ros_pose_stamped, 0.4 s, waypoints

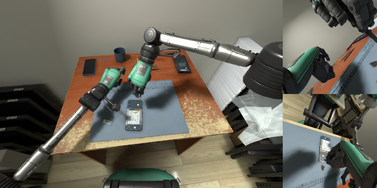R 471 0 849, 9 5 -99, -89 45 -6, 0, tips 13 38 125, 21 48 122, 4 54 123, -9 33 67, -19 34 62. L 591 99 824, 73 -26 -63, -52 38 -76, 10, tips 17 -29 107, 18 -65 108, 6 -43 74, -10 -40 66, -21 -40 60. Base. Head 0 44. Camera 148 0 1258, 60 0 -80, 0 -100 0
right_pose: {position: {x: 0.4712, y: -0.0003, z: 0.8486}, orientation: {x: -0.526, y: 0.849, z: -0.001, w: 0.054}}
right_gripper: {position: 0.0000}
right_thumb: {thumb_x: 0.0132, thumb_y: 0.0380, thumb_z: 0.1246}
right_index: {index_x: 0.0206, index_y: 0.0481, index_z: 0.1225}
right_middle: {middle_x: 0.0041, middle_y: 0.0537, middle_z: 0.1226}
right_ring: {ring_x: -0.0088, ring_y: 0.0326, ring_z: 0.0673}
right_little: {little_x: -0.0193, little_y: 0.0341, little_z: 0.0623}
left_pose: {position: {x: 0.5905, y: 0.0988, z: 0.8237}, orientation: {x: -0.450, y: 0.783, z: -0.325, w: 0.279}}
left_gripper: {position: 0.0104}
left_thumb: {thumb_x: 0.0173, thumb_y: -0.0289, thumb_z: 0.1066}
left_index: {index_x: 0.0178, index_y: -0.0654, index_z: 0.1081}
left_middle: {middle_x: 0.0059, middle_y: -0.0432, middle_z: 0.0739}
left_ring: {ring_x: -0.0097, ring_y: -0.0399, ring_z: 0.0658}
left_little: {little_x: -0.0209, little_y: -0.0395, little_z: 0.0595}
base: {forward: 0.0000, left: 0.0000, turn_left: 0.000}
head: {pan: 0.003, tilt: 0.766}

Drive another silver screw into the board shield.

right_pose: {position: {x: 0.4729, y: -0.0011, z: 0.8477}, orientation: {x: -0.654, y: 0.754, z: 0.008, w: 0.053}}
right_gripper: {position: 0.0004}
right_thumb: {thumb_x: 0.0110, thumb_y: 0.0461, thumb_z: 0.1217}
right_index: {index_x: 0.0203, index_y: 0.0466, index_z: 0.1220}
right_middle: {middle_x: 0.0047, middle_y: 0.0490, middle_z: 0.1203}
right_ring: {ring_x: -0.0090, ring_y: 0.0326, ring_z: 0.0668}
right_little: {little_x: -0.0183, little_y: 0.0342, little_z: 0.0626}
left_pose: {position: {x: 0.5904, y: 0.0988, z: 0.8238}, orientation: {x: -0.450, y: 0.784, z: -0.326, w: 0.279}}
left_gripper: {position: 0.0103}
left_thumb: {thumb_x: 0.0173, thumb_y: -0.0284, thumb_z: 0.1068}
left_index: {index_x: 0.0178, index_y: -0.0647, index_z: 0.1080}
left_middle: {middle_x: 0.0058, middle_y: -0.0433, middle_z: 0.0741}
left_ring: {ring_x: -0.0097, ring_y: -0.0403, ring_z: 0.0651}
left_little: {little_x: -0.0207, little_y: -0.0395, little_z: 0.0597}
head: {pan: 0.004, tilt: 0.766}
